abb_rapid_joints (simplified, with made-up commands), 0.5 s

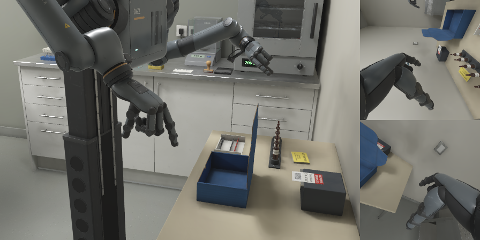R joints 37 144 -80 137 -55 6 163, 354 -388 281, 0 0 -100, 100 0 0, 71, tips 17 -13 122, 29 105 124, 6 44 75, -13 40 67. L joints -31 33 33 136 96 -59 -97, 439 366 289, 80 0 -60, -19 95 -25, 71, tips 17 13 122, 29 -105 124, 6 -44 75, -13 -40 67. Torso joints 849. Base. Camera 757 -1067 613, -41 85 -35, 90 44 1
T_ROB_R: MoveAbsJ [37.1,143.8,-80.3,137.0,-54.9,6.3,162.6], v10, fine, tool0;
T_ROB_R: g_MoveTo 70.8;
T_ROB_R: Set_thumb [16.8,-12.9,121.8];
T_ROB_R: Set_index [29.0,104.9,123.5];
T_ROB_R: Set_middle [5.6,43.9,74.7];
T_ROB_R: Set_ring [-13.1,40.1,66.5];
T_ROB_L: MoveAbsJ [-30.7,33.1,33.3,135.8,95.6,-58.7,-97.2], v10, fine, tool0;
T_ROB_L: g_MoveTo 70.8;
T_ROB_L: Set_thumb [16.9,12.9,121.9];
T_ROB_L: Set_index [29.0,-105.0,123.5];
T_ROB_L: Set_middle [5.6,-43.8,74.7];
T_ROB_L: Set_ring [-13.1,-40.1,67.1];
Set_torso [849.0];
Set_base [0.0,0.0,0.0];

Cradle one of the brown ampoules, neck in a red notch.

T_ROB_R: MoveAbsJ [37.0,143.8,-80.1,136.9,-54.9,6.2,162.6], v10, fine, tool0;
T_ROB_R: g_MoveTo 70.4;
T_ROB_R: Set_thumb [16.8,-12.7,121.9];
T_ROB_R: Set_index [29.1,104.9,123.5];
T_ROB_R: Set_middle [5.6,43.9,74.6];
T_ROB_R: Set_ring [-13.0,40.2,66.4];
T_ROB_L: MoveAbsJ [-31.0,29.4,27.3,129.9,94.3,-57.1,-106.8], v150, fine, tool0;
T_ROB_L: g_MoveTo 50.9;
T_ROB_L: Set_thumb [16.9,0.3,124.0];
T_ROB_L: Set_index [27.5,-86.9,125.1];
T_ROB_L: Set_middle [5.6,-43.8,74.6];
T_ROB_L: Set_ring [-12.9,-39.3,67.3];
